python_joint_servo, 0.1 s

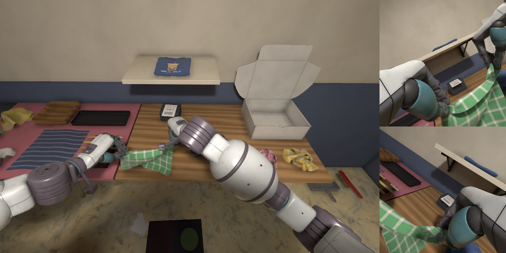R joints 49 22 -48 119 12 -80 44, 644 62 972, 19 14 -97, 94 27 23, 0, tips 20 48 154, 31 62 155, 5 61 154. L joints 34 77 -49 130 164 31 -86, 591 267 972, 50 -26 -83, -82 16 -55, 0, tips 21 -49 154, 31 -64 155, 6 -60 154. Torso joints 524. Base. Head 0 43. Camera 164 0 1504, 73 0 -68, 0 -100 0
right.servo_j([0.857, 0.389, -0.842, 2.078, 0.215, -1.392, 0.763])
right.gripper.move(0.000)
right.move_thumb(0.020, 0.048, 0.154)
right.move_index(0.031, 0.062, 0.155)
right.move_middle(0.005, 0.061, 0.154)
left.servo_j([0.594, 1.348, -0.854, 2.264, 2.856, 0.542, -1.497])
left.gripper.move(0.000)
left.move_thumb(0.021, -0.049, 0.154)
left.move_index(0.031, -0.064, 0.155)
left.move_middle(0.006, -0.060, 0.154)
torso.move(0.524)
base.move(0.000, 0.000, 0.000)
head.move(-0.001, 0.752)

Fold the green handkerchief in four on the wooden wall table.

right.servo_j([0.862, 0.385, -0.834, 2.081, 0.232, -1.401, 0.764])
right.move_thumb(0.022, 0.064, 0.148)
right.move_index(0.029, 0.051, 0.150)
right.move_middle(0.007, 0.056, 0.152)
left.servo_j([0.775, 1.380, -1.037, 2.265, 2.866, 0.547, -1.453])
left.move_thumb(0.023, -0.066, 0.147)
left.move_index(0.029, -0.051, 0.150)
left.move_middle(0.007, -0.057, 0.152)
head.move(-0.003, 0.752)
